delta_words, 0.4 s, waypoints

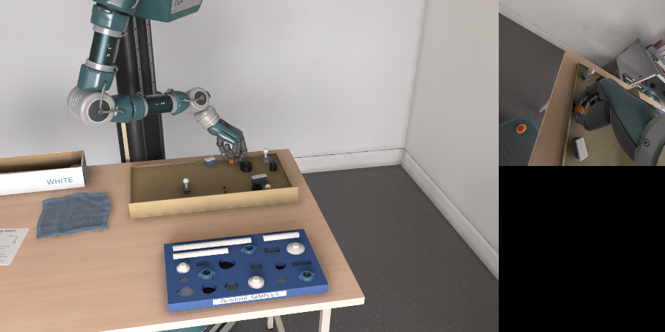R -58 840 1532, 0 100 1, 100 0 -8, 13, tips 15 33 124, 24 60 125, 6 62 125, -10 40 64, -21 39 58. Base. Camera 1600, 0 49 87, 100 0 0

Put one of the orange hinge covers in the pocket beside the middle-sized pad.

R right 6 up 37 near 23 tipaway 0 close 13t501508498i499496499m500496499r500500495l501501497 B500500500
